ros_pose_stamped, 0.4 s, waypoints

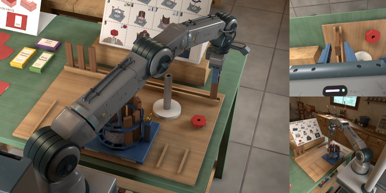R 712 -294 135, 0 0 -100, -100 0 0, 32. Base. Camera -614 -482 1186, 71 25 -66, 33 -94 1
pose: {position: {x: 0.7120, y: -0.2937, z: 0.1349}, orientation: {x: -0.708, y: 0.707, z: 0.000, w: 0.002}}
gripper: {position: 0.0318}
base: {forward: 0.0000, left: 0.0000, turn_left: 0.000}

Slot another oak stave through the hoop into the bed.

pose: {position: {x: 0.7122, y: -0.2937, z: 0.1413}, orientation: {x: -0.707, y: 0.707, z: 0.000, w: 0.002}}
gripper: {position: 0.0000}
base: {forward: 0.0000, left: 0.0001, turn_left: 0.000}
